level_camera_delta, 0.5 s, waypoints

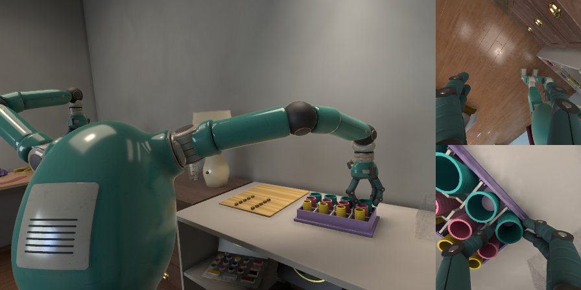R 482 336 849, 2 100 1, 98 -2 17, 48, tips 0 -33 146, 12 32 147, -12 32 147. L -641 104 1173, 0 100 0, 99 0 -17, 126, tips 0 75 145, 12 -74 147, -12 -74 147. Base. Camera 404, -1 12 99, 100 7 0

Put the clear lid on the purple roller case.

R500482500500500500501i500500500m500500500 L500500500 B500500500
